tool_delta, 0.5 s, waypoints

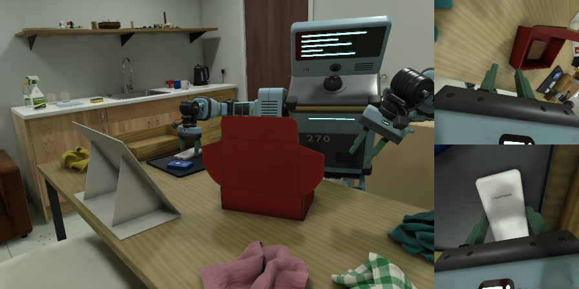R -157 457 1522, -7 99 -11, -81 1 59, 73. L 371 294 874, -46 87 20, -78 -50 37, 35. Base. Camera 475, -2 27 96, 100 6 0

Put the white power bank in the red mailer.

R501500496500500499492 L500500500 B500500500
